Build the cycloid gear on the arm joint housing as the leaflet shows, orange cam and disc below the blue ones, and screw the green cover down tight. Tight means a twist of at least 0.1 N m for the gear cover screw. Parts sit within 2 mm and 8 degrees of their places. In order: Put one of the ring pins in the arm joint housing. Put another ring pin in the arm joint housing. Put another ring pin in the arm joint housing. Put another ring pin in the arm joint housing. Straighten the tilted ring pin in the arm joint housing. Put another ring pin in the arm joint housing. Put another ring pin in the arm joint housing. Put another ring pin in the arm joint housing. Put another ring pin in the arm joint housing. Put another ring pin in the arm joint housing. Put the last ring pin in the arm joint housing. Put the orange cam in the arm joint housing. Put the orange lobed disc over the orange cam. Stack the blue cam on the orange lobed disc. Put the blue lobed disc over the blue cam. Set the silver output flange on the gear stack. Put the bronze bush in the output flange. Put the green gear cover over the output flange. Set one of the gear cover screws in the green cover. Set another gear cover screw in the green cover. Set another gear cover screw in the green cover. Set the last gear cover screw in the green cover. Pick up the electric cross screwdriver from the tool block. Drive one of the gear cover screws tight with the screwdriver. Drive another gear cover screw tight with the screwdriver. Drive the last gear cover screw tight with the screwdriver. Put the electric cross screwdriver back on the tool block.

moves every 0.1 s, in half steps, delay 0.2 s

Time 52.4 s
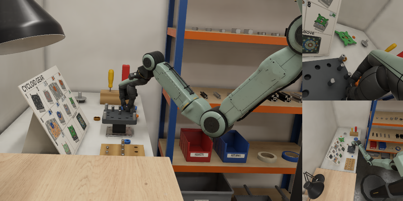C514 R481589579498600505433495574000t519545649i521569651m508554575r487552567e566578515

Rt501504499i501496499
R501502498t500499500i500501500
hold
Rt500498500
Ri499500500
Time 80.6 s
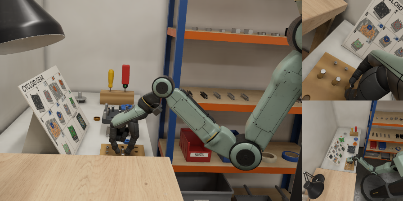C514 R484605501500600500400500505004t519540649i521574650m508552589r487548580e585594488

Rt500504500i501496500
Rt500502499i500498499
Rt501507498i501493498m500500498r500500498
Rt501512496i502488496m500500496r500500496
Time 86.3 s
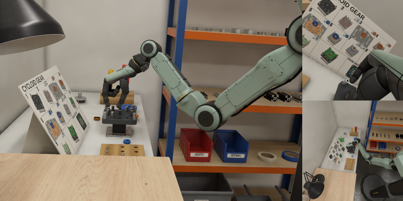C514 R470578549494600500400494504011t520535649i520577650m508552589r487548580e561575516

R524530407498492496500
R524534407498492496500
R523534409500492497500
R525534410500492497500
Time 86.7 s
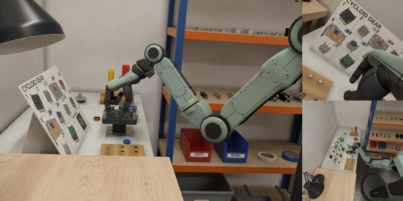C514 R475582529496600500400496499011t520535649i520577650m508552590r487548580e566582506

R525534410500494497500
R525534410500494497500
R522538413500494497500
R521540422500494497500
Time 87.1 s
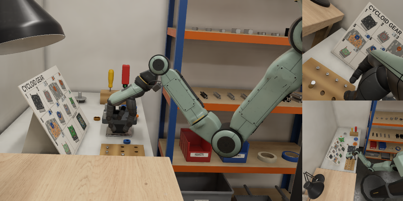C514 R480590509498600500400498494011t520535649i520577650m508552590r487548580e574588495

R516540447
R508538471
R503536490
R502534497
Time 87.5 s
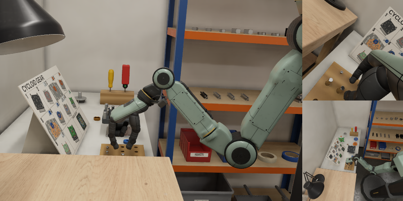C514 R485598493500600501401500490011t520535649i520577650m508552590r487548580e582593487

R500520500
hold
hold
Rt500502500i501497500
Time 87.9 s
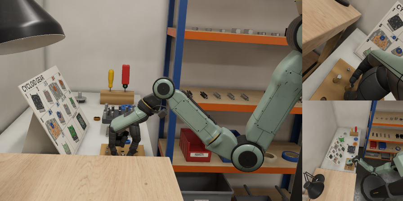C514 R485605491500600501401500490011t520535649i520577650m508552590r487548580e586594486

Rt500505500i501494500
R500500500i501494500
Rt500504500i501494500
Rt500504500i501494500
Rt499504500i500494500
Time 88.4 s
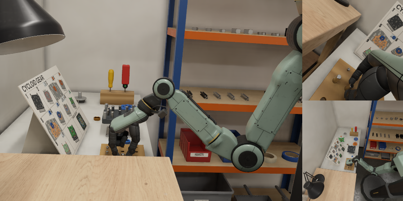C514 R485605491500600500401500490004t520539649i522572650m508552590r487548580e586594486

Rt500502499i500497499
Rt501507498i501492497m500500498r500500498
Rt501512496i502488495m500499496r500500496
Rt501514496i502486495
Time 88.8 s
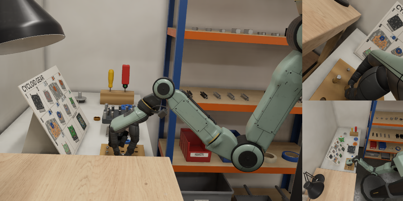C514 R485605491500600500401500490001t519541649i522569651m508552590r487548580e586594486

R500498500t501515495i502486495m500500496r500500496
R500486500m500500496r500500497
R500472503t502514496m500500496r500500497
R499462517m500500496r500501497
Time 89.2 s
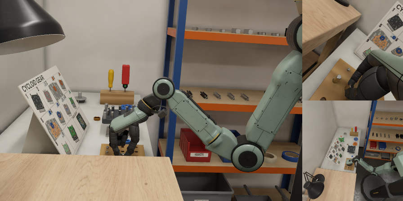C514 R485605491500600500401500490000t519542648i522567650m508552585r487548575e586594486

R498458539498498499500
R497456566498496499500m500500496r500501497
R496458586500494500500
R496460593500494500500m500501497r500501497
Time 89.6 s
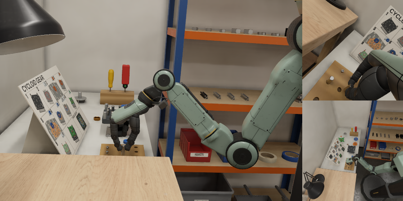C514 R485597495500600500401500489000t519542648i522568650m508552580r487549571e581592488

R496462593501494498500
R497462594501494498500
R496462596500494500500m500501499r500501499
R496462596500492500500
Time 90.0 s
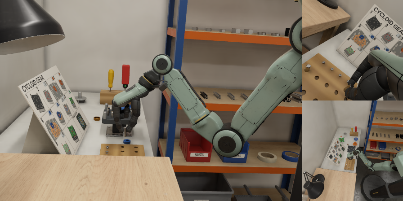C514 R484588515500600500401500484000t519542648i522568650m508553577r487550568e573587499

R496464596501492498500
R495470598501494498500
R496480596502494501500
R497500584
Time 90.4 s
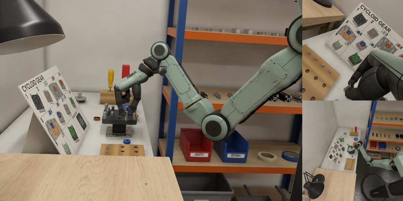C514 R483580537500600500402500479000t519542648i522568650m508554576r486551567e566579513

R498520567502496501500
R498534542
R498536519
R499524504
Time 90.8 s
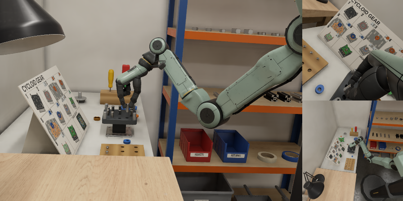C514 R483580556500600500403500475000t519542648i522568650m508554576r486551567e564573524

hold
R501500498500500500500
hold
hold
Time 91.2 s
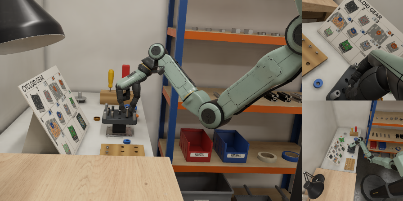C514 R482585558500600501403500474000t519542648i522568650m508554576r486551567e566574524

R501502498500500503500
R503504500
R502508501500500503500
R500514500499500502500
R500520500
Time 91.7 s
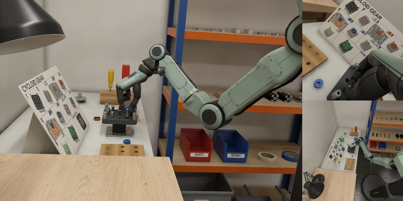C514 R483586558499600501403499474000t519542648i522568650m508554576r486551567e566575523

R500520500
hold
hold
R500502500
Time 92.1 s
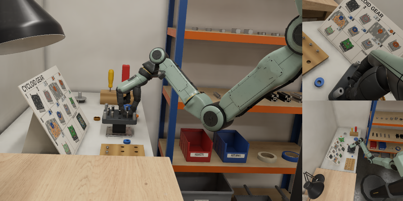C514 R482589558498600500403498474000t519542648i522568650m508554576r486551567e568576523

hold
Rt502510497i502489497
Rt501503499i501496499
Rt500499500i500500499
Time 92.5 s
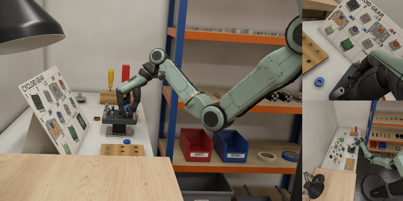C514 R482590558498600500403498474000t519542648i522568650m508554576r486551567e568576523

Ri500501500
Rt500499500
Ri500501500
Rt500497500i499503500
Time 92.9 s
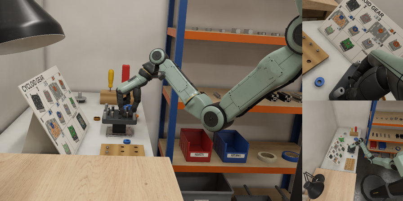C514 R482590558498600500403498474002t519541649i522569650m508554576r486551567e568576522

Rt500493500i498508499m500499503r500499504
R500498500t500494500m500498505r500499506
Rt500497500i499505500m500499509r500499506
R500496500m500501506r500499507
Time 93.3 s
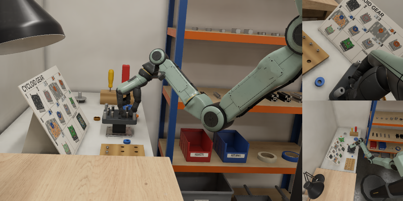C514 R482590558498600500403498474007t519537649i521573650m508554577r487551568e568576522

R500480500t500501500m500500503r500499506
R501460496i500499500m500500503r500499505
R500448480m500500503
R501448460500502500500
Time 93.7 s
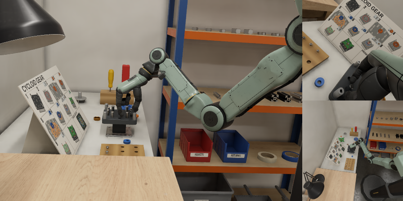C514 R482588558498600500403498474012t519534649i520578650m508553585r487549577e567575523

R503466431500504500500m500500503
R506490405500506497500
R506510395500506497500
R506522395498506499500
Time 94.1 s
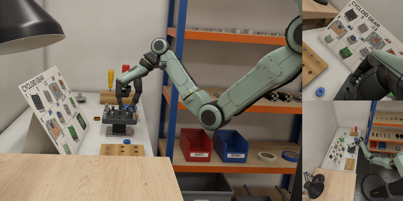C514 R483578549498600500403498476011t519535649i520577650m508553588r487549580e565575520

R506530398498506499500
R505532400498506499500
R505532397498506499500
R505532397498506499500
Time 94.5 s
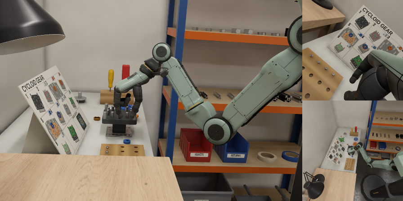C514 R484582526499600500402499481011t519535649i520577650m508553589r487549580e569583506

R506532398500506500500
R505532400500506500500
R505534400498506499500
R504536407498506499500
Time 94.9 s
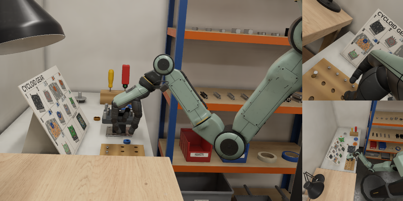C514 R485589503499600500401499486011t519535649i520577650m508553589r487549580e576590493

R505540432
R504542460
R501540483
R500534497
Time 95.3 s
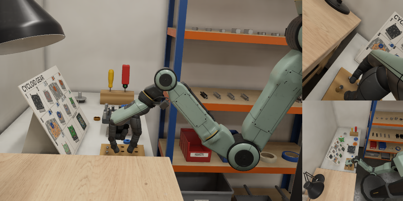C514 R486597483500600500400500490011t519535649i520577650m508553589r487549580e583593484

R500520500
R500506500
hold
hold
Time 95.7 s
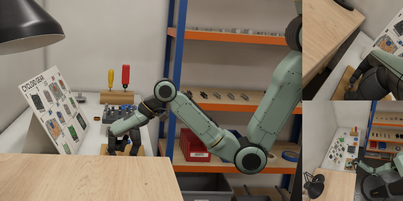C514 R486605481500600500400500490011t519535649i520577650m508553589r487549580e587595483

Rt500503500i500496500
Rt501505500i501494500
R499500502t500505500i501494500
Rt500504500i501494500
Rt500504500i501494500
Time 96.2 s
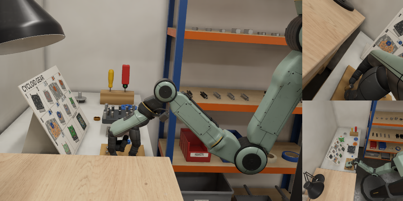C514 R486605481500600500401500490005t520538649i521573650m508553589r487549580e587595483

Rt500504500i501494500
Rt500502499i500496499
Rt501508497i501492496m500500497r500500498
Rt501513496i502487495m500499496r500500496
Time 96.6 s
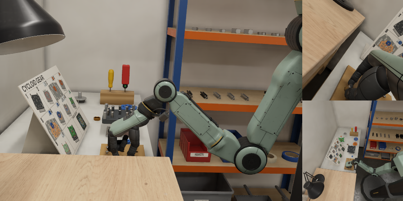C514 R486604481500600500401500490001t519541649i522568651m508553589r487549580e587595483

Rt501514496i502487495
R502492501m500500496r500500497
R502478501m500500496r500500497
R500468510500502500500t502513496m500500496r500500497
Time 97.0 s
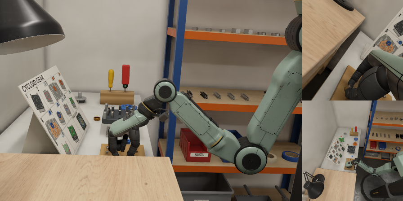C514 R486605481500600500401500490000t519542648i522568650m508552586r487549576e587595483

R496466528500504500500m500500496r500500497
R492468549500512500500m500500496r500501497
R488472570500522500500
R490478581500530500500m500501497r500501497
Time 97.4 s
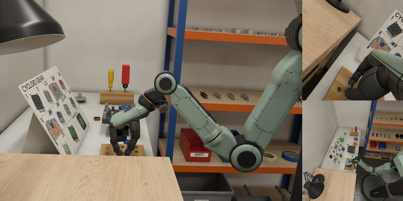C514 R486598486500600500400500493000t519542648i522568650m508552580r487549572e584593484

R489480583500534500500
R488482580501534498500
R488482580501536498500m500501499r500502498
R487482581503536500500
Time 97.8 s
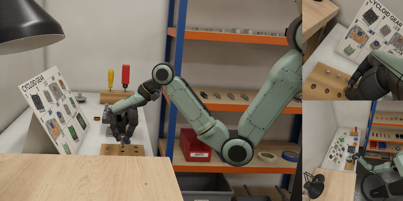C514 R483593503500600499401500516000t519542648i522568650m508553577r487550569e579591489

R487482581502534501500
R488482580502534501500
R488482580503536500500
R488482580503536500500
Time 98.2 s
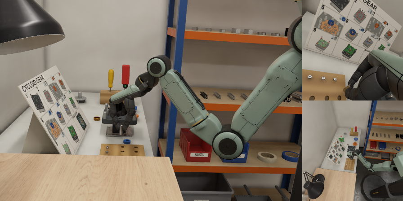C514 R480589522500600499409500542000t519542648i522568650m508554576r487552567e573588494

R488482580500534500500
R487482581500532500500
R487484584503530500500
R489492575503522500500
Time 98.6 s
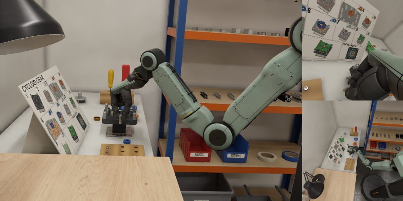C514 R478585539500600498424501564000t519542648i522568650m508554576r487552567e566583500

R492504555502512501500
R495508532
R499504512
hold
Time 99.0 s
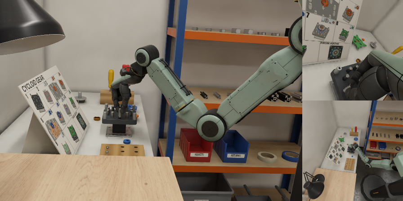C514 R476585554500600499433501575000t519542648i522568650m508554576r487552567e561579506

hold
R500502500504500501500
R500504500506500502500
R501508498
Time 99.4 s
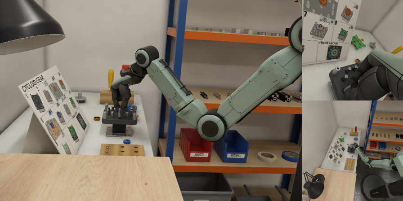C514 R475585555500600500433500574000t519542648i522568650m508554576r487552567e562579506

R500514497
R500518500
R500520500
R500512500
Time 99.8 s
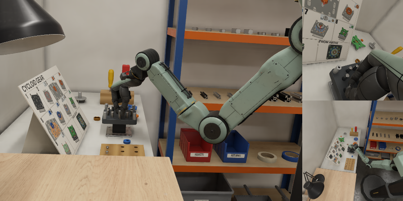C514 R475587555499600502433498574000t519542648i522568650m508554576r487552567e563580505

hold
hold
Rt502510497i502490497
Rt501503499i501497499
Rt500499500i500501500
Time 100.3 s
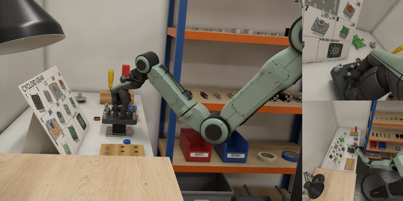C514 R475589555499600502433498574000t519542648i522568650m508554576r487552567e564581505

hold
Rt500499500
Rt500499500i500501500
Rt500497500i499503500
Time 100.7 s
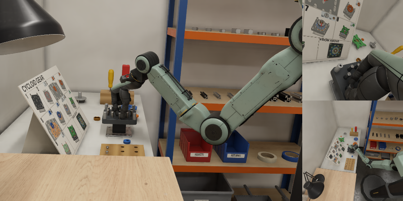C514 R475589555499600502433498574002t519541648i522569650m508554576r487552567e564581505

Rt501493500i499508499m500499503r500498504
Rt500495500m500499504r500497507
Rt500498500i499505500m500499509r500497508
R500498500m500500506r500499507
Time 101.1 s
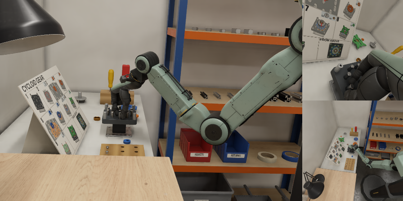C514 R475589555499600502433498574009t519536648i521574650m508553578r487551569e564581505

R500488500m499501505r500500505
R500476500i500499500m499500503
R500470500m500500503r500500502
R500472500
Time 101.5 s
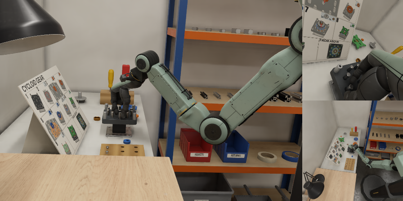C514 R475588555499600502433498574012t519535648i520578650m508553585r487549578e564581505

R500484500m500500502
R500494500m500500502
hold
Rm500500501
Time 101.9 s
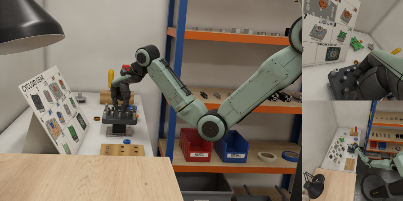C514 R475583555499600502433498574011t519535648i521577650m508553588r487549579e562579506

hold
Rt500495501i499507501
Rt500481503i499523503
Rt501469502i499537500
Rt500460498i500537497
Ri500524496
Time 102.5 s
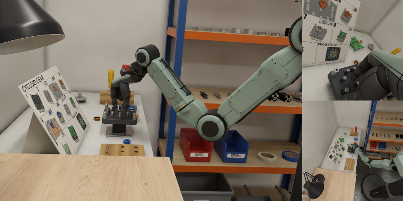C514 R475583555499600502433498574031t519523651i519594653m508553590r487549579e561579506

Rt500483496
Rt500494498i500503499
hold
hold
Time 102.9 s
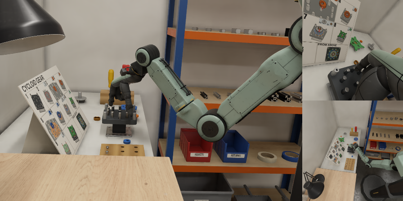C514 R475583555499600502433498574080t519489648i519623649m508553590r487549579e561579506

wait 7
R492490504t500507502i500498501
R481480508t500510501i500495501
R469466514t500512501i500492501
R459456516t500511500i500491501
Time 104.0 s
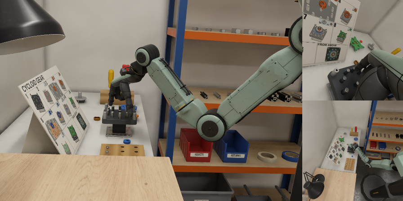C514 R475582555499600502433498574081t519488648i519624649m508553590r487549579e561578506

R455450518t500511500i500491500
R458452518t500510500i500490500
R466462514t500510496i500490500
R477474510t501510489i500490495
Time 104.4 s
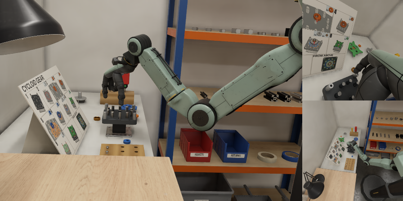C514 R466573559499600502433498574060t519504649i519612650m508553590r487549579e552570510

R488486506t502510484i501489489
Ri501490484
Rt501505491i502491486
Rt501505495i501497492
